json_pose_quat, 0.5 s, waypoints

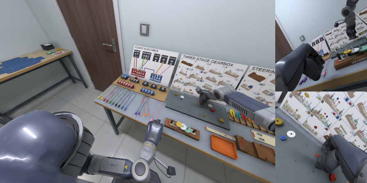R 706 -200 36, 3 0 -100, 100 7 3, 12, tips 17 28 106, 17 66 108, 6 43 74, -10 40 66, -22 39 60. L 373 18 70, 76 -7 -65, -65 -9 -75, 0, tips 21 -44 80, 18 -48 125, 6 -43 74, -10 -40 66, -22 -38 60. Base. Camera 107 34 573, 64 31 -70, 43 -90 0
{"right": {"position": [0.706, -0.200, 0.036], "rotation": [0.013, 0.682, 0.731, 0.010], "gripper": 0.012, "thumb": [0.017, 0.028, 0.106], "index": [0.017, 0.066, 0.108], "middle": [0.006, 0.043, 0.074], "ring": [-0.010, 0.040, 0.066], "little": [-0.022, 0.039, 0.060]}, "left": {"position": [0.373, 0.018, 0.070], "rotation": [0.258, -0.661, 0.621, -0.333], "gripper": 0.000, "thumb": [0.021, -0.044, 0.080], "index": [0.018, -0.048, 0.125], "middle": [0.006, -0.043, 0.074], "ring": [-0.010, -0.040, 0.066], "little": [-0.022, -0.038, 0.060]}, "base": [0.000, 0.000, 0.000]}

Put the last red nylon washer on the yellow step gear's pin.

{"right": {"position": [0.706, -0.200, 0.011], "thumb": [0.017, 0.027, 0.106], "middle": [0.006, 0.044, 0.073], "ring": [-0.010, 0.041, 0.065], "little": [-0.022, 0.040, 0.059]}, "left": {"thumb": [0.021, -0.044, 0.081], "index": [0.017, -0.049, 0.125], "middle": [0.006, -0.043, 0.075], "ring": [-0.010, -0.041, 0.066], "little": [-0.022, -0.039, 0.061]}}
